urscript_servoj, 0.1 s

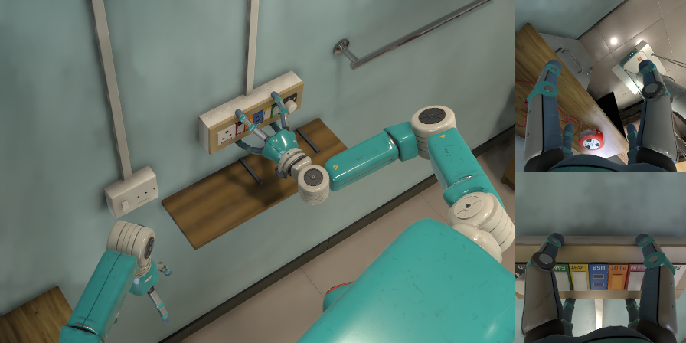R joints 51 55 -71 114 -27 -82 55, 579 -275 200, 98 -20 3, 13 70 70, 124, tips 0 -70 123, 68 0 123, 0 68 124, -67 0 124. L joints 77 47 -73 95 -93 85 -27, 475 175 110, 0 0 -100, 0 -100 0, 126, tips 0 73 123, 73 0 123, 0 -73 123, -73 0 123. Torso joints 514. Base. Camera -76 517 1431, 37 -45 -81, -73 -68 5
servoj([0.8942, 0.9516, -1.2349, 1.9973, -0.4799, -1.4352, 0.9553]) # right
rq_move(3) # right
set_thumb([0.000, -0.070, 0.123]) # right
set_index([0.068, 0.000, 0.123]) # right
set_middle([0.000, 0.068, 0.124]) # right
set_ring([-0.067, 0.000, 0.124]) # right
servoj([1.3431, 0.8150, -1.2816, 1.6590, -1.6271, 1.4882, -0.4650]) # left
rq_move(0) # left
set_thumb([0.000, 0.073, 0.123]) # left
set_index([0.073, 0.000, 0.123]) # left
set_middle([0.000, -0.073, 0.123]) # left
set_ring([-0.073, 0.000, 0.123]) # left
set_torso([0.514])
set_base([0.000, 0.000, 0.0000])

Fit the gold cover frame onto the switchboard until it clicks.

servoj([0.8868, 0.9566, -1.2314, 2.0156, -0.4869, -1.4461, 0.9501]) # right
rq_move(34) # right
set_thumb([0.000, -0.042, 0.127]) # right
set_index([0.015, 0.000, 0.122]) # right
set_middle([0.000, 0.015, 0.122]) # right
set_ring([-0.015, 0.000, 0.123]) # right
servoj([1.3434, 0.8159, -1.2814, 1.6618, -1.6273, 1.4885, -0.4630]) # left
set_base([0.000, 0.000, 0.0001])
